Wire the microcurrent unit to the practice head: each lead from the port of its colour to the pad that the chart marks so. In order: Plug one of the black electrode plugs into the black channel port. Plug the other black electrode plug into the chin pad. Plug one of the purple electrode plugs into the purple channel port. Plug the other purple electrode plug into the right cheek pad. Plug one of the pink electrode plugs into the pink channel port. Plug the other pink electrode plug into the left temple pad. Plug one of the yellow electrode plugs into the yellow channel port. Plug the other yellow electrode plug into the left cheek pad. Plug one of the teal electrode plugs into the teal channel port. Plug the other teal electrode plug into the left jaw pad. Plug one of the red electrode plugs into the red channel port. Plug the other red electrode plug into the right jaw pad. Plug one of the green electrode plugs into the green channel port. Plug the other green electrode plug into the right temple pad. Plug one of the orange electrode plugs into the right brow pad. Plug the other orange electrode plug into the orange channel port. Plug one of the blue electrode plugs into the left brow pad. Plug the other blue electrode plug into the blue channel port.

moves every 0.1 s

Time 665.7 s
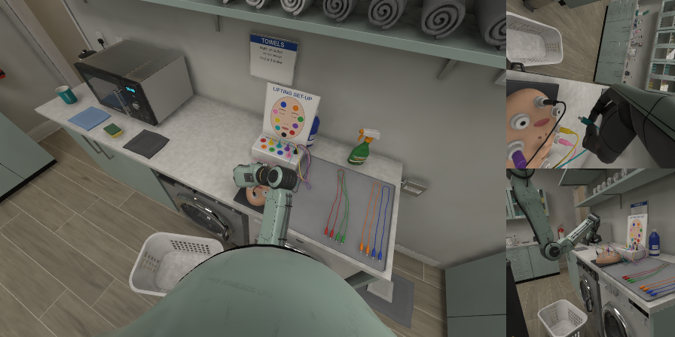C553 R498671381502561579403519488000t522545628i525567631m508554576r487552568e510660266

R489526512507494497500
R504534505
R508524500
R504509499
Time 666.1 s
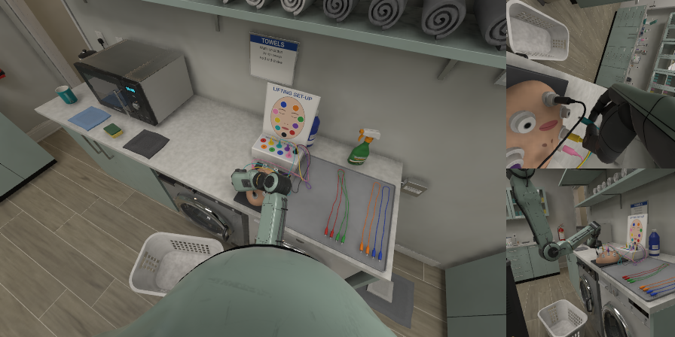C553 R496681385499556583404523484000t522545628i525567631m508554576r487552568e509661263

R501502499501500500500
R500501500
hold
hold
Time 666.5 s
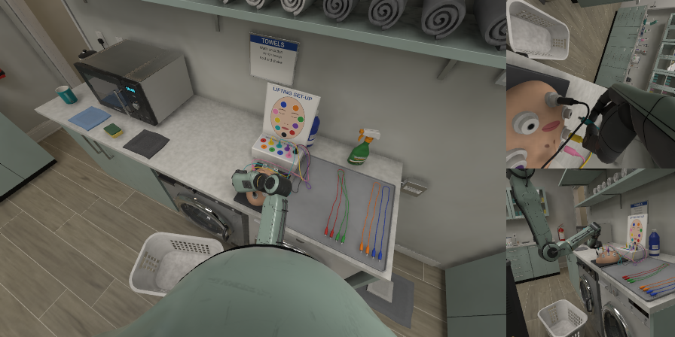C553 R496682385499555584404523484000t522545628i525567631m508554576r487552568e509661263

R502506499499500500500
R503512498
R503512498
R502509498
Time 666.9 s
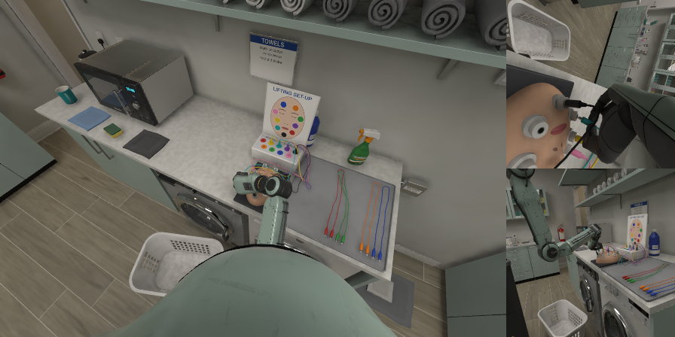C553 R497686384499556583404523484000t522545628i525567631m508554576r487552568e509661262

R502504498
R503502497t505519490i504480486
R503503496
R504503495
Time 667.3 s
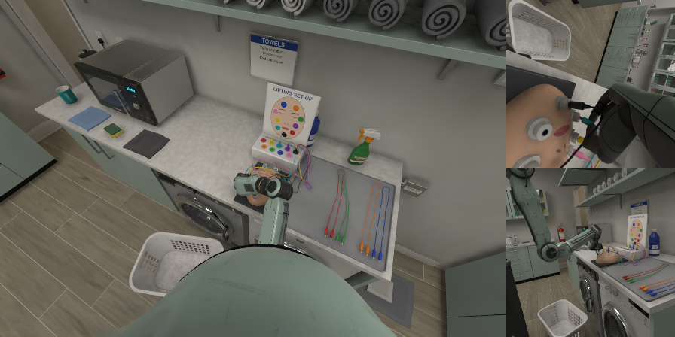C553 R498687384499555583404523484000t521545628i524567631m508554576r487552568e509661261

R504503493
R503504491
R503504489
R504504488
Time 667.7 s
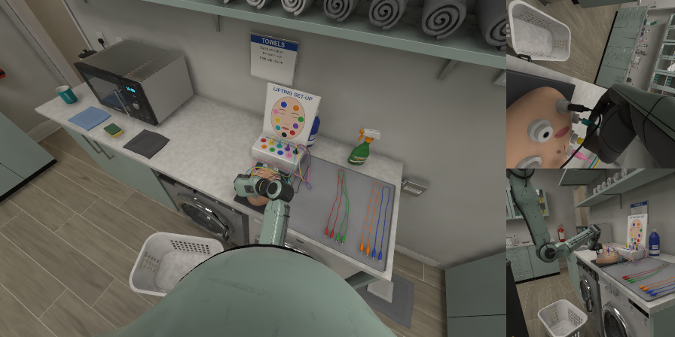C553 R498686381499555583404523484000t520545628i525567631m508554576r487552568e509661259

R504503489
R503502491
R501502497
R500502502t504522487i505478485
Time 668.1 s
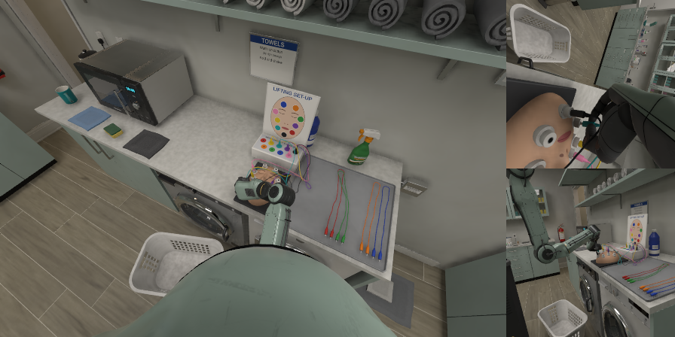C553 R499686378499555583404523484000t522544629i524568632m508554576r487552568e509661257

hold
R501502500
hold
hold
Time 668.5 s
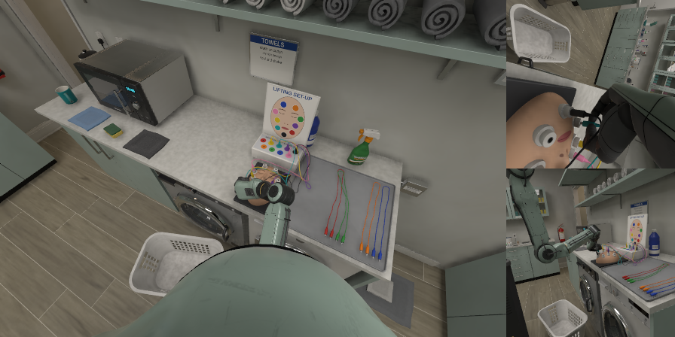C553 R499687379499555583404523484000t521544629i524568632m508554576r487552568e509661257

hold
hold
hold
R501502500t505523486i506476484
R502504500
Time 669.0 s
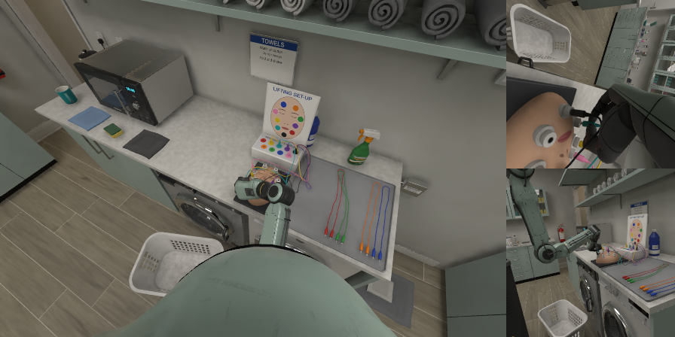C553 R499687379499555583404523484000t521544629i524568632m508554576r487552568e509661257

R502507500
R503510500t505524486
R503512500
R504513501
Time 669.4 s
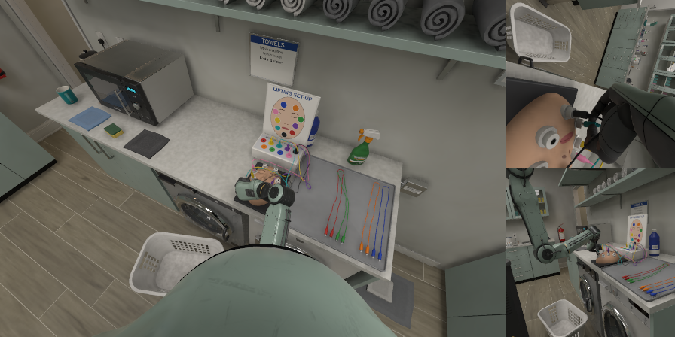C552 R499688379499555584404523484000t518545628i524568632m508554576r487552568e509662258

R504514501
R503513500
R502509499
hold
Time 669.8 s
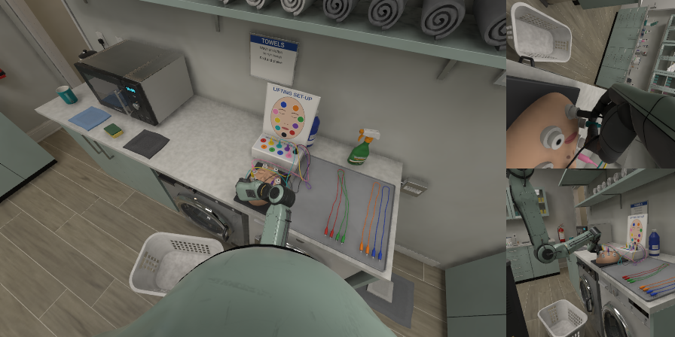C552 R500689380499555584404523484000t518545628i524568632m508554576r487552568e509661257

hold
R501504499
R500500499
R500498499
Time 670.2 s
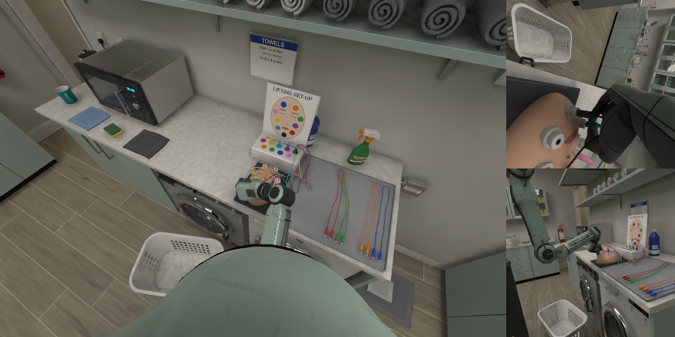C553 R499689379499556583404523484000t518545628i524568633m508554576r487552568e509661257

R499497499i506475482
hold
hold
R500499499
R501500499t505517490i504482487m500499503r500499502
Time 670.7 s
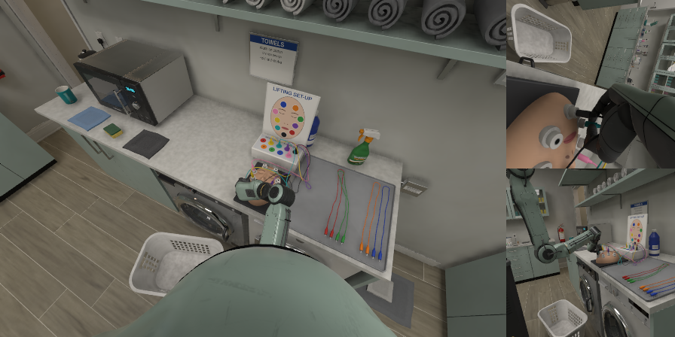C553 R499689379499556583404523484000t519545629i524568633m508554576r487552568e508661257

Rt504505496i502495494m500498509r500497507
R500498499t503496500i500504498m500499508r500499508
R497488498t503494500i499506498m500499509r500500508
R494475497500501500500i498506499m500500507r500499506
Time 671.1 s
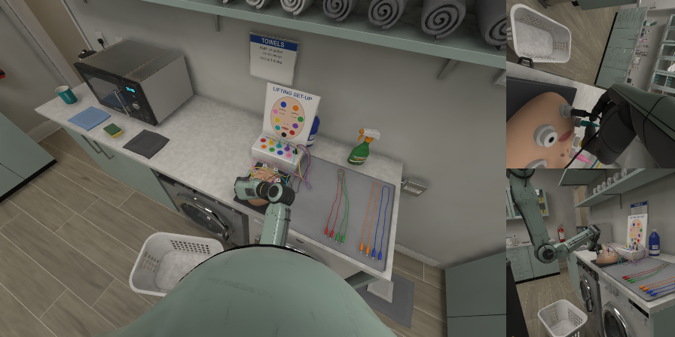C553 R498685378499556583404523484003t523541629i524572630m508552586r487550577e508661257

R496464495497504501500i499503500m500500503
R503460491494507502500m500501502
R520471486491510503500t499500500m500500501
R537487481489512503500i500499500
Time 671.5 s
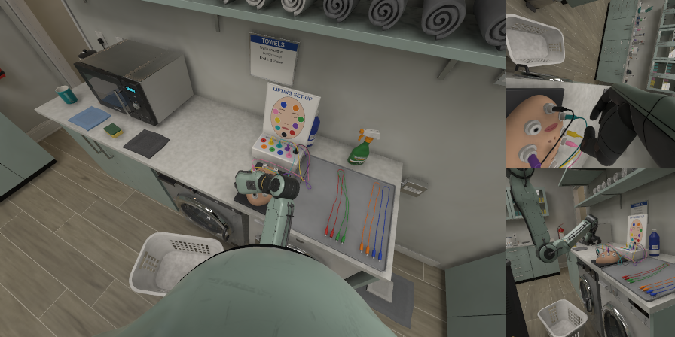C553 R504672373507564577402519494006t522539629i524574630m508552589r487548580e509661259

R545499478488513504500
R546505478488513504500
R545508479488513504500
R545510481488514503500
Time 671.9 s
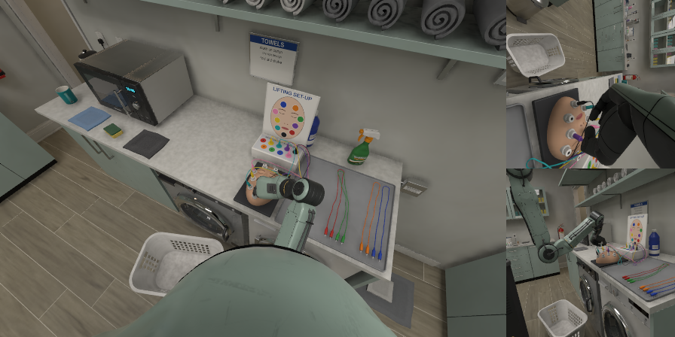C553 R524674363516577562401513510005t522539629i524574630m508552590r487548580e512661259

R545512481488514503500
R546513481488514503500
R546513481488514503500
R546514481488513503500
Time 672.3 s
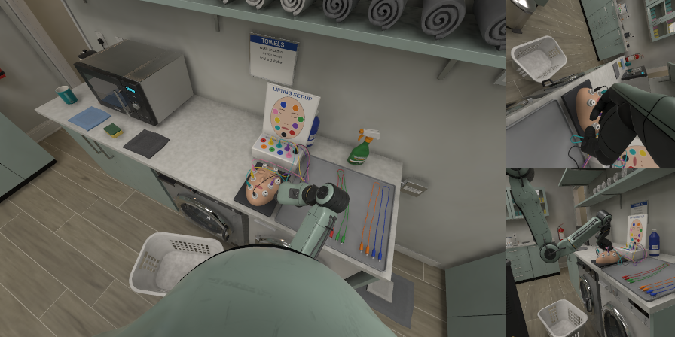C553 R545680354523587543405511528005t522539629i524574630m508552590r487548580e516660261

R545516482488513503500
R545517482487514503500
R545517482487514503500
R545517483488513504500
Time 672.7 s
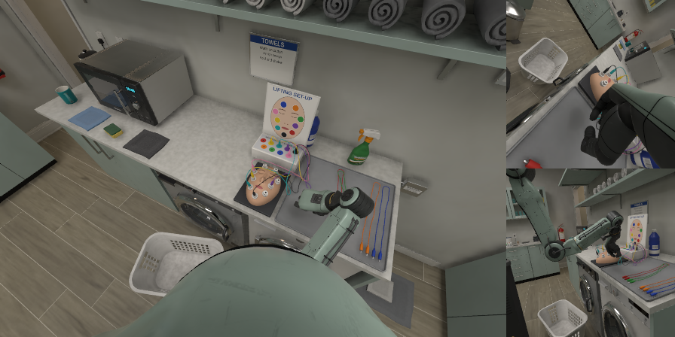C553 R565688345524595522411512545005t522539629i524573630m508552590r487548580e523659265

R545518483488513503500
R544519484488513503500
R537522488490511502500
R528522492493509501500
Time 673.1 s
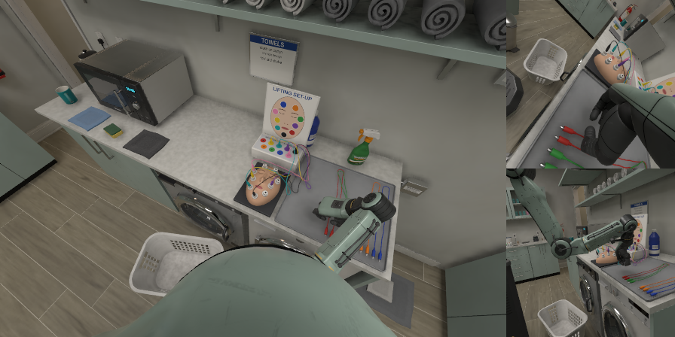C553 R582697338521598502420516558005t522539629i524573630m508552590r487548580e533656269

R514514496496505500500
R504505499
hold
R499500500500500500500
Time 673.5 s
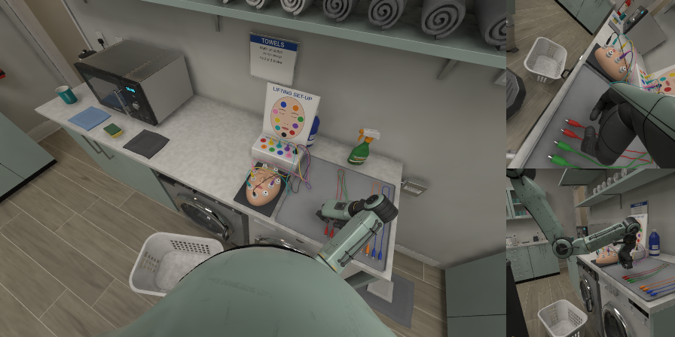C553 R585699337521598499422517560005t522539629i524573630m508552590r487548580e535655270

hold
hold
R498509497500498500500t501499500i500502500
R496517495500496500500
